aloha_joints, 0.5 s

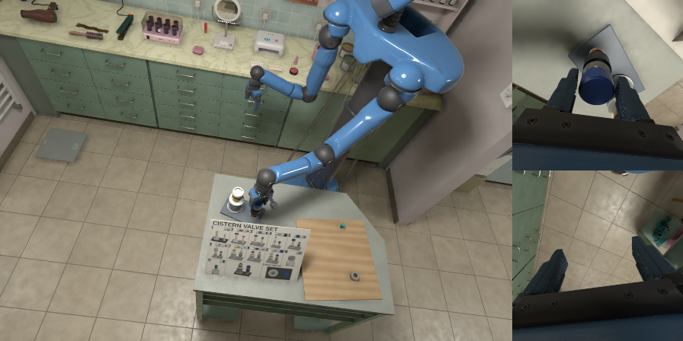R joints 34 -6 118 0 -112 -34, 336 -389 935, 0 0 -100, 0 100 0, 94. L joints 1 40 63 0 -103 -98, 661 227 996, 0 0 -100, 99 -12 0, 54. Torso joints 772. Base. Camera 1170 714 2287, -38 -41 -83, -86 49 15
[0.019, 0.703, 1.099, 0.000, -1.805, -1.712, 0.58, 0.596, -0.100, 2.064, -0.003, -1.961, -0.596, 1.00, 0.772, 0.000, 0.000, 0.000]

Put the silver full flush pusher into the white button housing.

[0.017, 0.694, 1.158, -0.003, -1.837, -1.711, 0.58, 0.597, -0.101, 2.064, -0.003, -1.961, -0.596, 1.00, 0.772, 0.000, 0.000, 0.000]
